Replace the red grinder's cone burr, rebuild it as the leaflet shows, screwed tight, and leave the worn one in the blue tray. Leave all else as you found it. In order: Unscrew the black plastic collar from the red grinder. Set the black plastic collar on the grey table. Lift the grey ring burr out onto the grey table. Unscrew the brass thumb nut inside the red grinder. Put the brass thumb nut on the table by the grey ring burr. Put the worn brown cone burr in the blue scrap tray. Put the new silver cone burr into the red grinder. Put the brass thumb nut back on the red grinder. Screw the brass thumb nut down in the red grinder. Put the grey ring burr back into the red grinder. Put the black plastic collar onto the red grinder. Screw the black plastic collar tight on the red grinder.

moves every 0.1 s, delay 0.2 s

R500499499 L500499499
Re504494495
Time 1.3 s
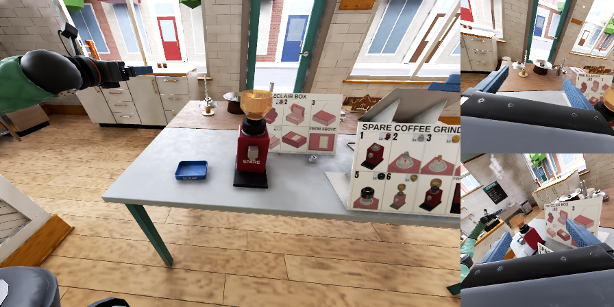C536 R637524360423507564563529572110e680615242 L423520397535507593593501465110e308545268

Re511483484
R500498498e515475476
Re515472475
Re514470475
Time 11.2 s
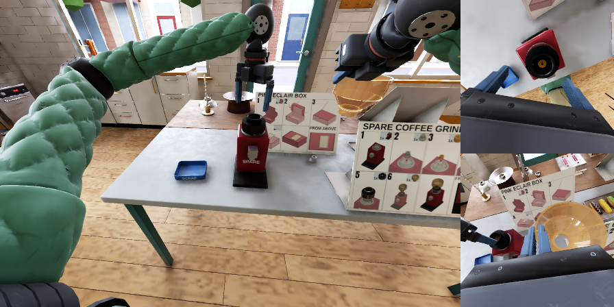C536 R575523361510560579599501487007e673547289 L520549385500600500571500429110e398524369

R512497494500503499500
R504498497
hold
hold
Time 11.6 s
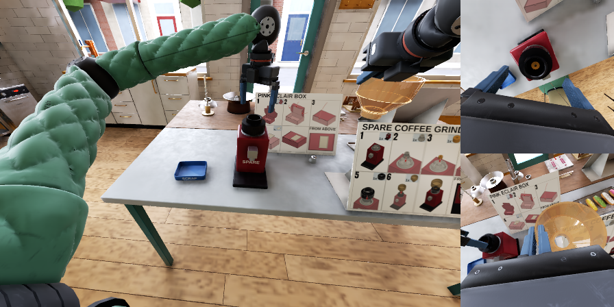C536 R585523357515560578598500481007e680548277 L523550384500600500571500429110e401524371

R499498499
hold
hold
hold
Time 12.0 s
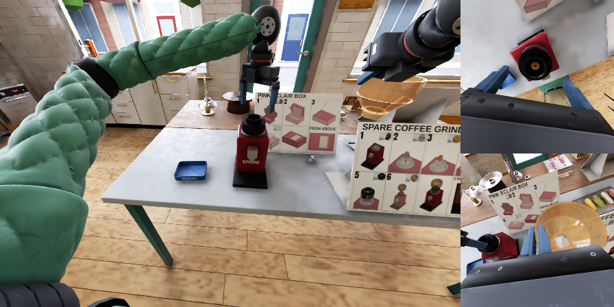C536 R585523357515560578598500481007e680548277 L523550384500600500571500429110e401524370

L498499499
R496498500 L496499499
L496499500
R496498500
hold
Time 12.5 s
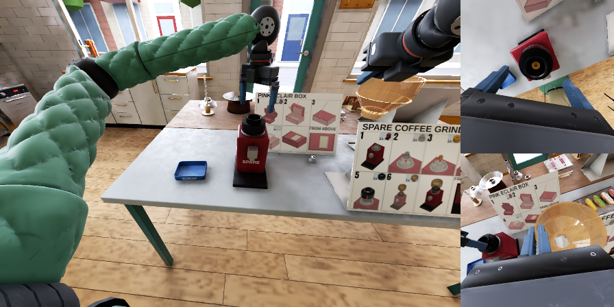C536 R584523357515560578598500481007e680548277 L523550384500600500571500429110e401524370

hold
L499499499500501500494
L498503500500507500500
L498508501500513500500
L498515501500515500500
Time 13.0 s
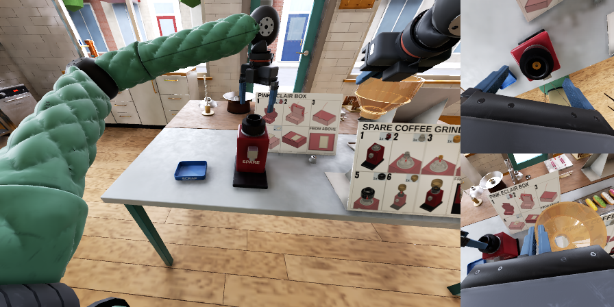C536 R584523357515560578598500481007e680547278 L523550385500600500570500429110e401524370

L499520500499513500500
L499527500
L499532500500503500500e499518503
L499530499
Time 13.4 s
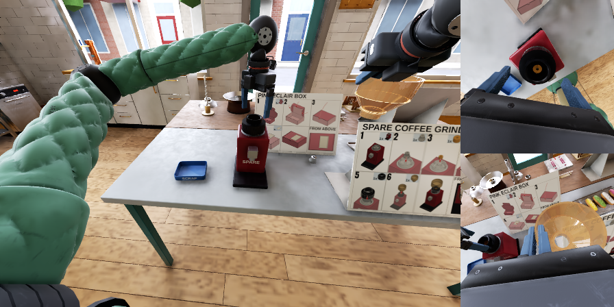C536 R584523357515560578598500481007e680547278 L522556385500600500556500417104e400529371

L499520499
L499510498
hold
hold
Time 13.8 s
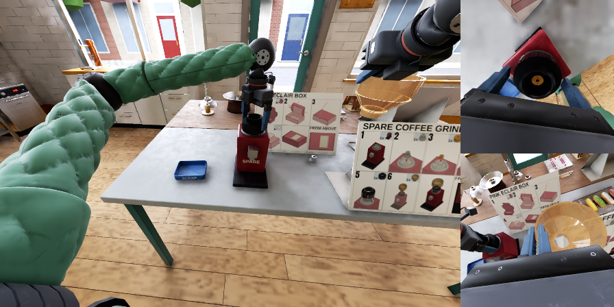C536 R584522357515560578598500481007e680547278 L523567385500600500554500416104e399534372

L499498500500500500460
L499498500500500500460
L499498499500500500460
L499499499500500500460
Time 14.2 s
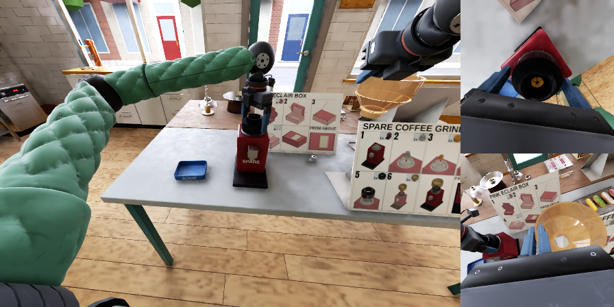C536 R584522357515560578598500481007e680547278 L522568385500600500554500416104e399534372

L498499499500500500490
L498499499500500500490
L498499499500500500490
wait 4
L499499499500491500500
L499499499500480500500
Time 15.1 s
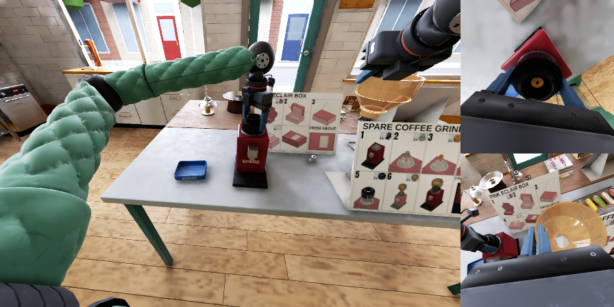C536 R584522357515560578598500481007e680547278 L522568385500600500554500416087e399535372

L499498499500463500500e501496500
L498498499500451500500
L498498499501445500500e500489498
L498498499501444500500
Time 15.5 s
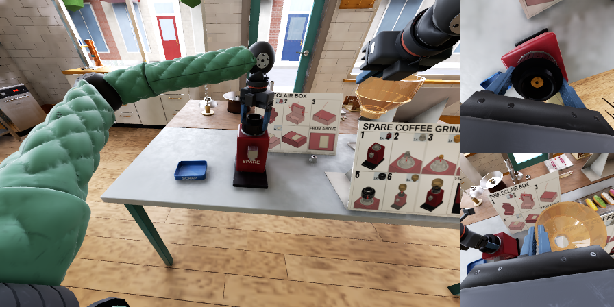C536 R584522357515560578598500481007e680547278 L523568385500600500580500440087e399534372

L498498499500443500500e501489498
L498498499500443500500
L498498499500444500500
L498498499500443500500e504492499
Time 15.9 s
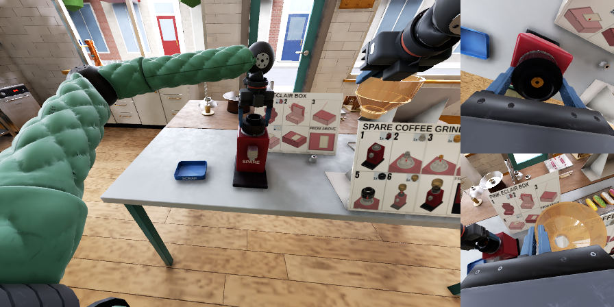C536 R584523357515560578598500481007e680547278 L523568385500600500599500516087e398529371

L499498499500444501500
L499498499500444501500e503487498
L498498499500444501500
L498498499500443501500e503486497
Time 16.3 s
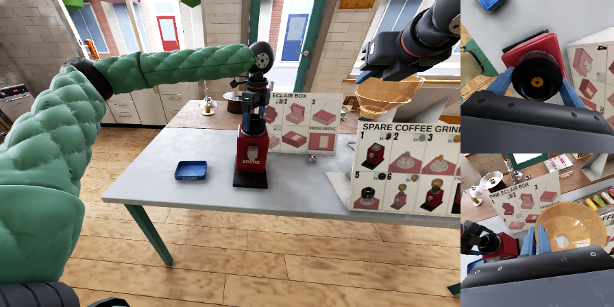C536 R584523357515560578598500481007e680547278 L523568385500600500557500582087e398524369

L498498499500443501500
L498498499500443501500e504487497
L498498499500444501500
L499498499500444500500e505486497
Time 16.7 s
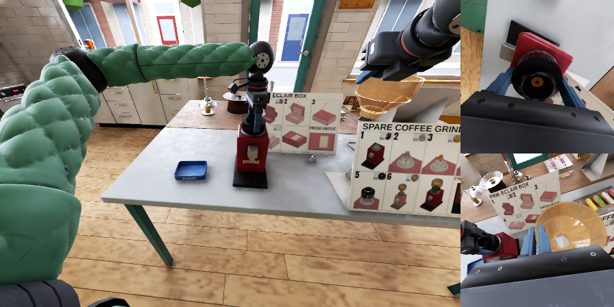C536 R584523357515560578598500481007e680547278 L523568385500600500480500598087e397518367

L499498499499444500500
L499498499499443500500e505486497
L498498499499444500500
L498498499499444500500e505486496
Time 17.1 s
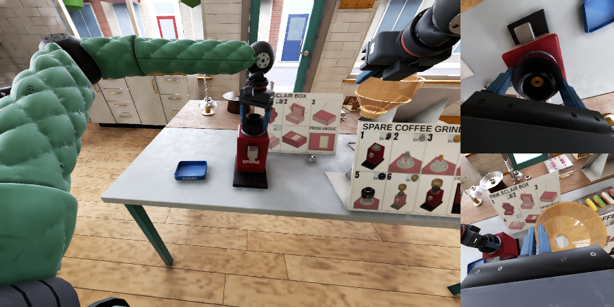C536 R584522357515560578598500481007e680547278 L523568385500600500415500553087e398511365

L498498499499443500500
L499498499500444500500
L499498499500443500500e507486496
L499498499500444500500e507482494
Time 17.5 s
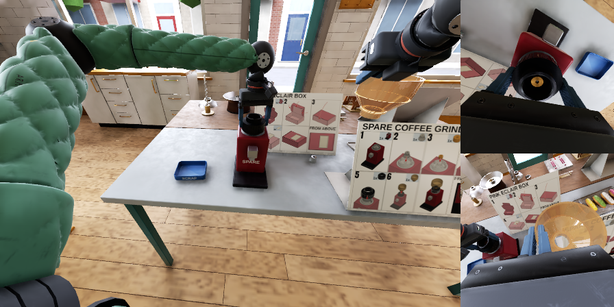C536 R584523357515560578598500481007e680547278 L522568385500600500403500476087e398504363

L498498499500443500500
L498498499500447500500e507485495
L498498499500466500500
L498499499500486500500
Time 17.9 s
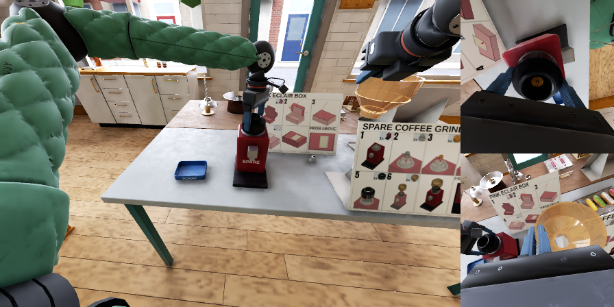C536 R584522357515560578598500481007e680547278 L523568385500600500449500414087e400497360

hold
hold
L498499499500500500511
hold
hold
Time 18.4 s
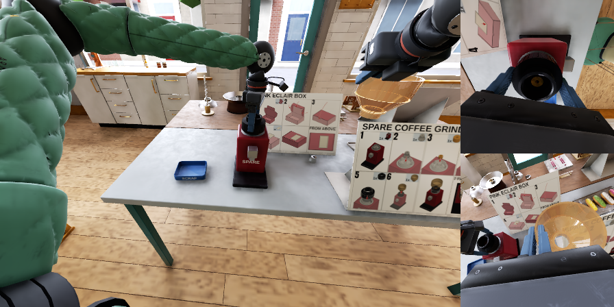C536 R584523357515560578598500481007e680547278 L522568385500600500468500405087e400494358

L499498499
L500498499500504500500
L500498499500522500500
L499499499500542500500e500517509
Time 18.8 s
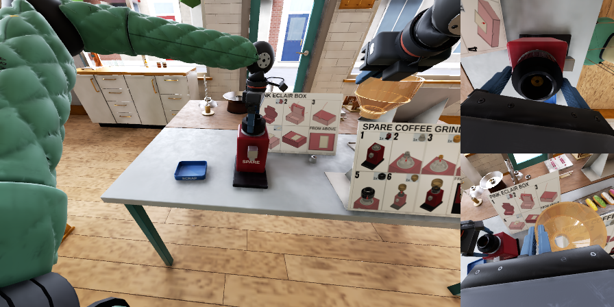C536 R584523357515560578598500481007e680547278 L522568385500600500469500405098e400494358

L498499499500552499500
L498498499500554499500e500522511
L498499499500555500500
L499499499500555500500e503520510
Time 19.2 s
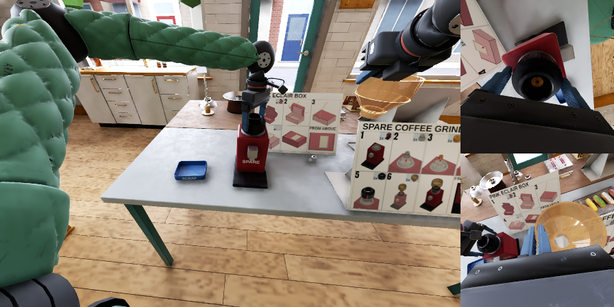C536 R584523357515560578598500481007e680547278 L523568385500600500428500430098e399498360

L499500499500555500500
L499498499500555500500e503520509
L499499499500555500500
L499499499500555500500e503517508
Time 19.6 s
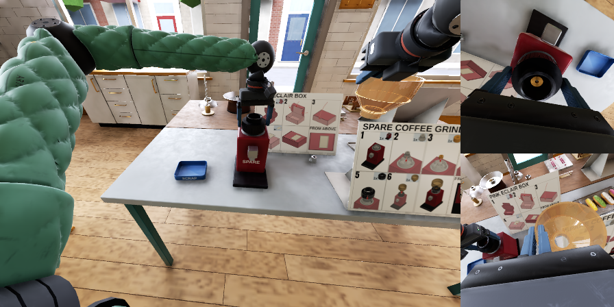C536 R584523357515560578598500481007e680547278 L523568385500600500400500500098e398506363

L499499499500554500500
L499498499500555500500
L499499499500555500500e503520508
L499499499500554500500
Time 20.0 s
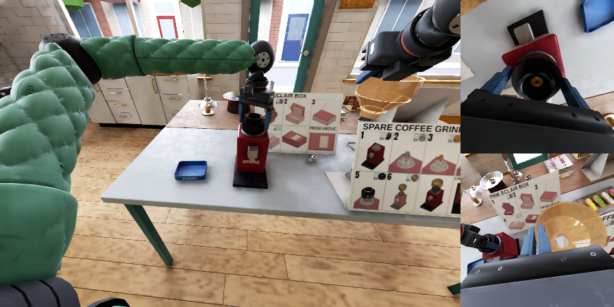C536 R584523357515560578598500481007e680547278 L523568385500600500429500570098e398512366

L499499499500555500500e504515506
L499499499500554500500
L499498499500555500500e503516506
L498499499500555500500
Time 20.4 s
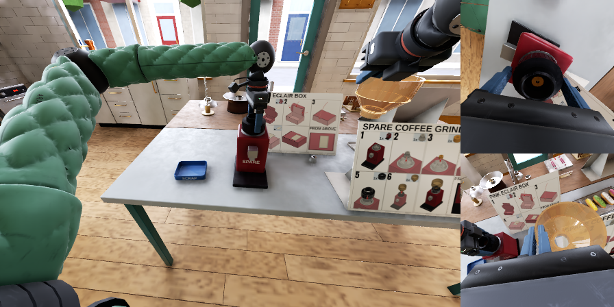C536 R584523357515560578598500481007e680547278 L523568385500600500498500600098e398519368

L498499499500555500500e503514505
L499499499500554500500
L499498499500554499500e504515505
L499499499500554499500
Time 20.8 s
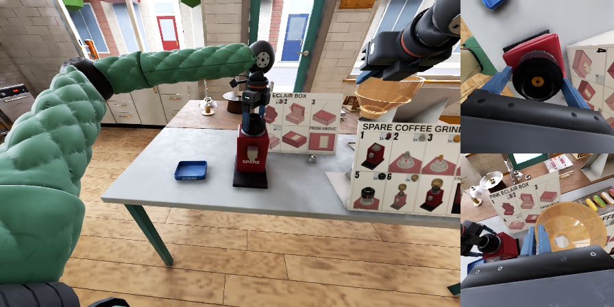C536 R584523357515560578598500481007e680547278 L522568385500600500569501572098e398524369

L498499499500555500500e503513504
L499499499500552500500
L499498499500533500500
L499499499
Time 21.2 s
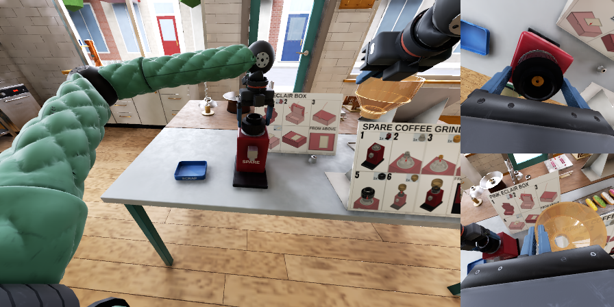C536 R584523357515560578598500481007e680547278 L522568385500600500600500503098e398529371

hold
hold
hold
hold
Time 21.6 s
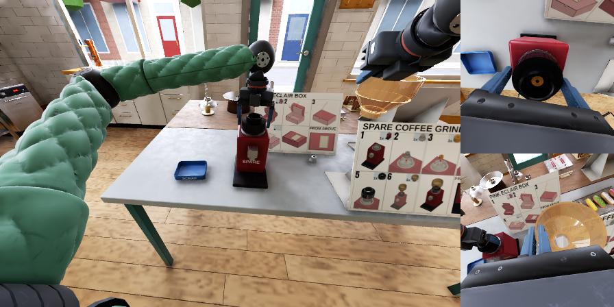C536 R584522357515560578598500481007e680547278 L522568385500600500597500475098e399531371

L500499499
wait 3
L498498499500500500460
L498498499500500500460
L499498499500500499460
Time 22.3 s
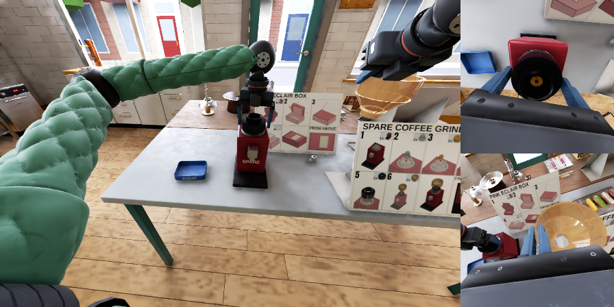C536 R584522357515560578598500481007e680547278 L523568385500600500597500475098e399531371

L499499499500500499460
L500499499500500499490
L500499499500500499490
L500499499500489499490
L500499499501468499500e501494499
L499499499501452500500
